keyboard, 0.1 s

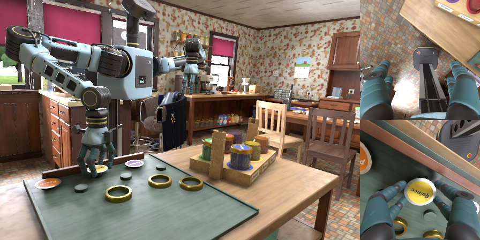R -245 301 703, 0 100 0, 35 0 94, 53, tips 19 -34 131, 19 35 131, -19 35 131, -19 -34 131. L 55 81 1197, 0 100 0, -27 0 -96, 112, tips 19 66 131, 19 -66 131, -19 -66 131, -19 66 131. Base. Camera 340, 1 19 98, 100 -5 0

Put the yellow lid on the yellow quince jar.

R> d15 r6 s2 x2
